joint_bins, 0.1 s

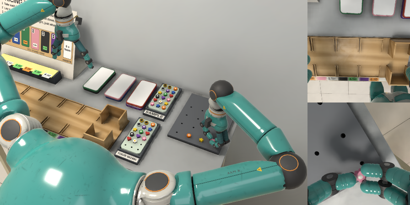R joints 119 91 -69 118 -76 93 -4, 466 -270 36, 0 0 -100, -49 -87 0, 4, tips 0 -12 129, 12 11 131, -12 9 130. L joints 159 88 -81 104 -55 115 -33, 427 266 245, 0 0 -100, 0 -100 0, 126, tips 0 75 145, 12 -74 147, -12 -74 147. Torso joints 259. Base. Camera -287 -416 928, 65 33 -69, 45 -89 0

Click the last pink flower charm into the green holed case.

132 123 131 133 132 131 140 0 128 128 128 128 128 128 128 128 128 128 128 128 128 128 128 128 255 128 128 128 128 128 128 128 128 128 128 128 128 128
